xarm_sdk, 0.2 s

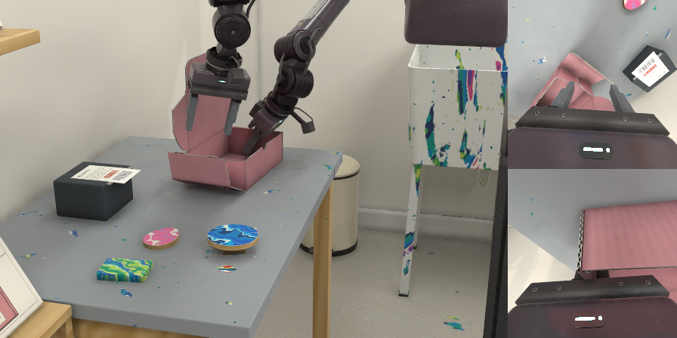R 514 -118 23, 56 -8 -82, 8 100 -4, 12. L 495 161 159, 27 -4 -96, 81 55 21, 68. Base. Camera -66 1453 576, 32 -88 -34, -94 -34 -2
right.set_servo_cartesian([513.5, -118.0, 22.9, -177.4, 34.5, 176.8])
right.set_gripper_position(89)
left.set_servo_cartesian([495.4, 161.3, 158.7, 168.0, 10.5, 121.7])
left.set_gripper_position(522)
base.move(0.0, 0.0, 0.0)

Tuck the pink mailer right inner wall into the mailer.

right.set_servo_cartesian([513.6, -119.7, 19.0, -176.5, 35.9, 177.1])
right.set_gripper_position(71)
left.set_servo_cartesian([504.5, 192.3, 156.6, 167.2, 18.0, 136.6])
left.set_gripper_position(329)
